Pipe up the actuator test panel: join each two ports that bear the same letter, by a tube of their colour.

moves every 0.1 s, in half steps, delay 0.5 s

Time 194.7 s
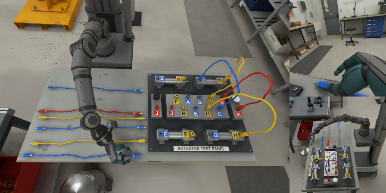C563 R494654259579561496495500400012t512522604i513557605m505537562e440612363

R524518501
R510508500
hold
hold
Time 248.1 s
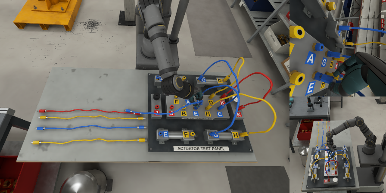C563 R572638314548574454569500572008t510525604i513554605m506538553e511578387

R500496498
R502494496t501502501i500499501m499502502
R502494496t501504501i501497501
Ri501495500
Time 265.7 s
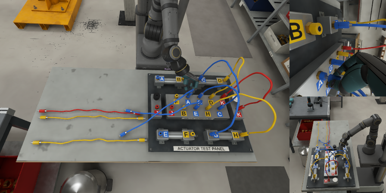C563 R565642329506574433600500509001t511530604i513550605m505538552e525565422

hold
hold
R494514496
Rt503518493i504479491
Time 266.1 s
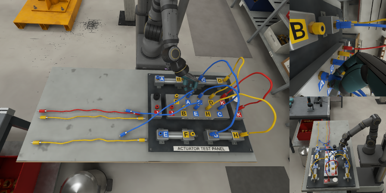C563 R565643329506574433600500509001t511531604i513551605m505538552e525565421

R496508498t501506498i501493498
R498500498t500499500i500501500
R500492500t501498500
R500484502t501498500i500501500
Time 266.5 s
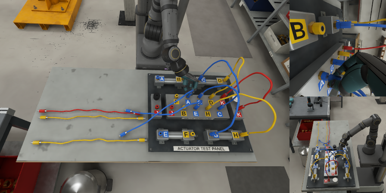C563 R565643329506574433600500509001t512530604i513550605m505538552e525565421

R500476506t500498500i500501500
R500474508t500497500i500503500
R502476504t500497500
R502482496
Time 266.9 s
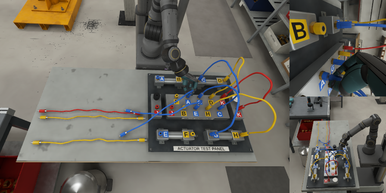C563 R564643329506575434600500509004t511529604i513553606m505538552e525565422

Rm500499504
Rm500498506
Rt501499501m500499507
hold
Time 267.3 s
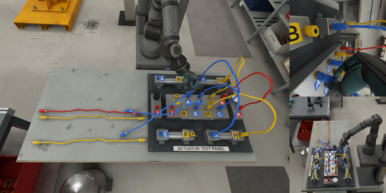C563 R565639330506575434600500509009t511525604i513555606m505538552e526565425

Rm500501503
Rm500500502
Rm500500502
R498498496
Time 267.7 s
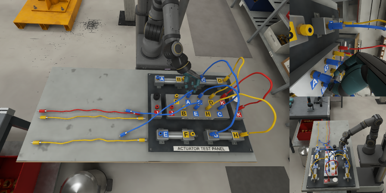C563 R565637330506575434600500509010t512524604i513556606m505536558e526565425

R496496492
R496496490t500506500i500494500
hold
Rt500506500i500493500
Rt500506500i501493500
Rt500506500i501493500
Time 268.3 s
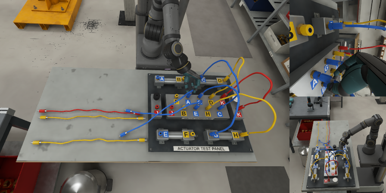C563 R565637329506575434600500509010t512523605i513556606m505537562e526565425

Rt500503499i501493499
Rt501511497i502487496
Rt502520493i504479492m500500497
Rt503526489i505474488
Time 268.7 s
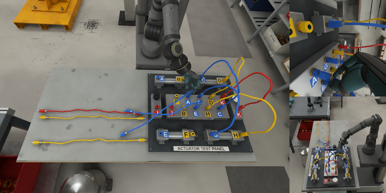C563 R565637329506575434600500509001t512529605i513550606m505537562e526565424

Ri505474487
R498502500t504528487i506473486m500500497
R498506500
R500510500m500500497
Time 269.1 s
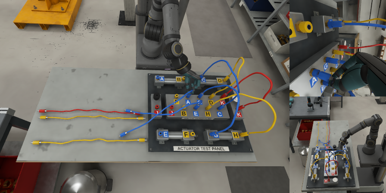C563 R565637329506575434600500509000t512531605i513546606m505537562e526565424

R500516500m500500497
R500518500500500500500
R500520498
R498520498m500501498
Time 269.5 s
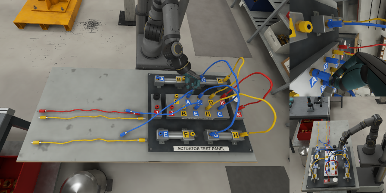C563 R565637329506574434600500509000t512532605i514546606m505537558e526565424

hold
hold
hold
hold
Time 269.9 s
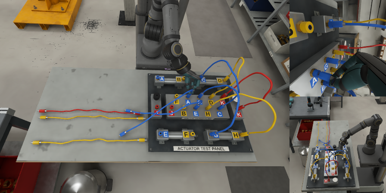C563 R565638329506574433600500509000t511532605i513546606m505537555e526565424

R496520496
R496524496
R498526496
R498528498
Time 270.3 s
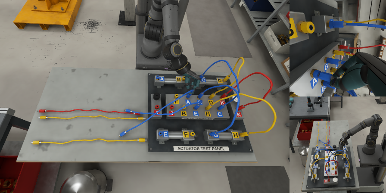C563 R565638329506574433600499509000t510533605i513547606m505538553e526565424

R498524496
R496526496
R494528496
R494524496
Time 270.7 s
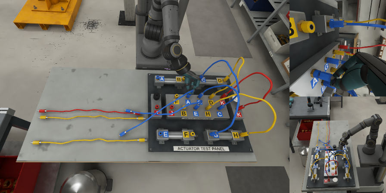C563 R565639329506574433600499509000t510533604i513547606m505538553e525565423

R496514496
R500502496
R500492498
R500486498
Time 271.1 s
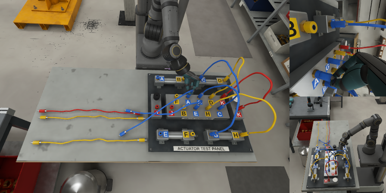C563 R565639329507573432600499509000t510533604i513547606m505538553e525565423

R500486498
hold
hold
Rt503525488
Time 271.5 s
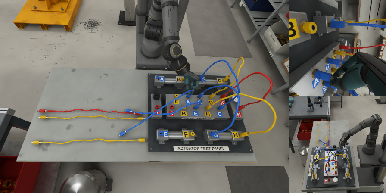C563 R565639329506574433600500509000t511533605i513547606m505538553e526565424

hold
R498494502
hold
R498498500
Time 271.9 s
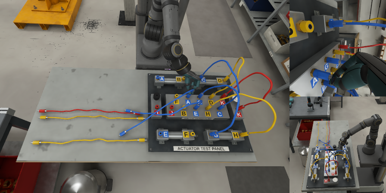C563 R565638328506574434600500509000t513534605i513546606m505538553e526565424

hold
hold
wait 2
Rt502515493i504482492m500499502
Rt501499499i501499498m500499506
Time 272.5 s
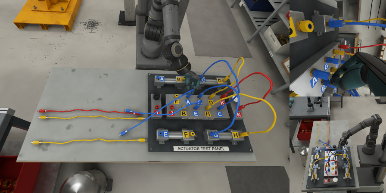C563 R565638328506574433600500509000t513534605i513546606m505538553e526565424

Rt500489500i499509499
Rt499488500i499512499
Ri499512500m500500502
Rt500495500i500505500m500500502
Rt500499500
R498496504i500499500m500500502
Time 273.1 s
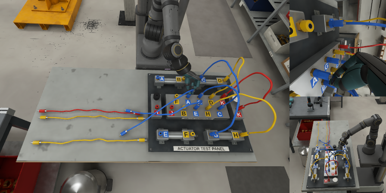C563 R565638328506574433600500509000t514532604i514546605m505537557e526565424

R495476518504502500500
R489456532510506500500m500500502
R471442535524514499500
R453442528538520497500
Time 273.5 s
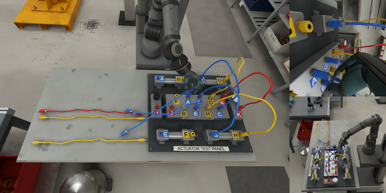C563 R565637328506574433600500509013t513522604i513558605m506537560e526565424

R432452510550526494500
R420462497556528494500
R411474485558530490500
R407482477558532488500
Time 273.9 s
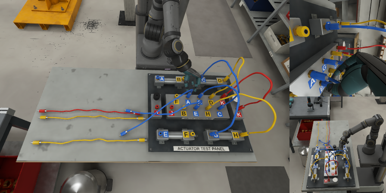C563 R564633332505577436600500507012t513522604i513557605m506536562e528566431

R405492473553536484500
R403498470551538484500
R403504466545540480500
R401512462541542480500
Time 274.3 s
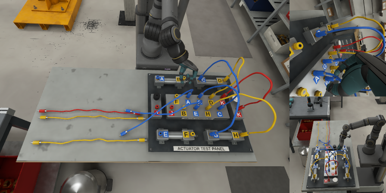C563 R552625335499592460600497491012t513522604i513557605m506537562e527565428

R402518458537544479500
R402524458535546479500
R406530455531548477500
R410534455529550475500
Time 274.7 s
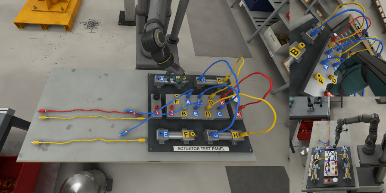C563 R536623332503600492595494468012t513522604i513557605m506537562e520566415

R414540453525550475500
R418544451525550473500
R424548451525550471500
R432550452525550469500
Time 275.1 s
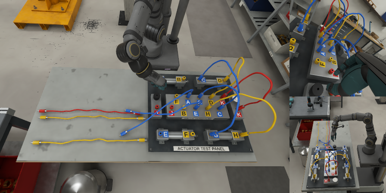C563 R519627325517598513582493443012t513522604i513557605m506537562e510570403

R440552454523550465500
R446554456521550463500
R456556458519548459500
R466556459517546459500
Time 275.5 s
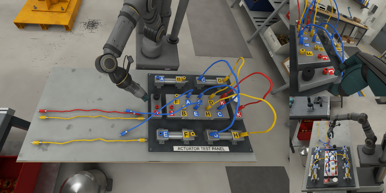C563 R505633317538590520559493420012t513522604i513557605m506537562e501577394

R481554467513540462500
R493548474509534466500
R511542484505526474500
R524534491503518484500
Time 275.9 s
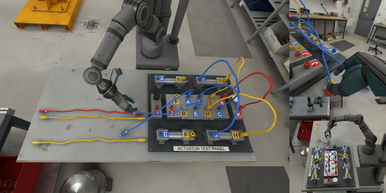C563 R495642309562577517531496405012t513522604i513557605m506537562e493585387

R522522497500510492500
hold
hold
hold
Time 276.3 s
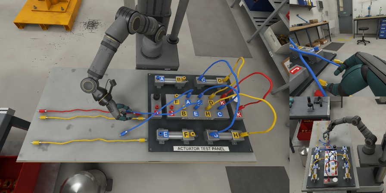C563 R493651303581559506508500400012t513522604i513557605m506537562e488591385

R508500500t500503500i500498500
R516502499t500505500i500492500
R526504499i500496500
R530506499t500505500i500495500
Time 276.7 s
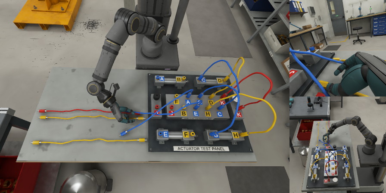C563 R496655302584554501501500400012t513522604i513557605m506537562e488591385

R530510501t500504500i500496500
R526514501t500502499i500498499
R520518501t501510497i502490497m500500498
R516518499t500502500i500498500m499500500
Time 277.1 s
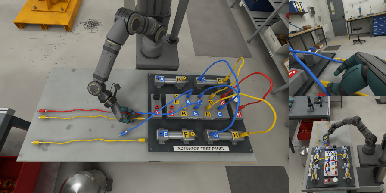C563 R498655302584554501501500400007t513525604i513553605m506537562e489590385

R510516496t501508497i502492497m500500499
R506510492t501511496i502490496m500500497
R503506484t500509497i501491497m500500497
R503506476t499510496i501491496m500500497
